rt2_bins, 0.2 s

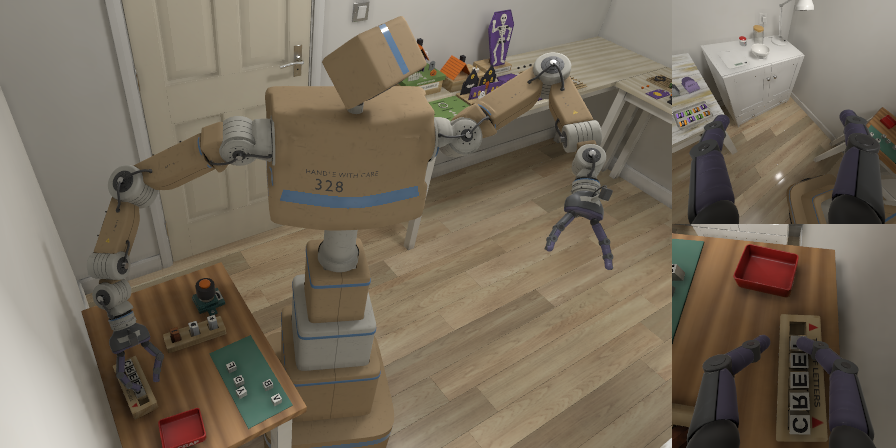R 353 -533 56, 59 28 -76, 44 -90 1, 31, tips 0 -25 146, 0 23 147. L 377 468 455, 81 -32 -50, -23 -95 23, 126, tips 0 75 146, 0 -74 147. Base. Camera 1097 -246 1229, -73 15 -66, 14 99 7

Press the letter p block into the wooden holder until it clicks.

0 132 147 141 128 126 130 177 128 128 128 128 130 128 129 126 128 128 128 128 0 128 128 128 128 128 128 128 128 128
